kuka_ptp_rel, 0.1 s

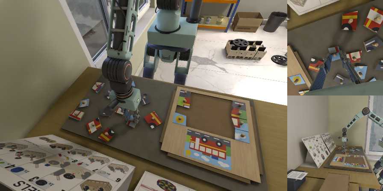R joints 6 47 4 91 -4 42 2, 578 -30 45, 1 1 -100, -5 -100 -1, 31. Torso joints 369. Base. Camera 825 151 576, -57 -25 -78, -32 94 -7

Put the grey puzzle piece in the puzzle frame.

GRIP(0.7)
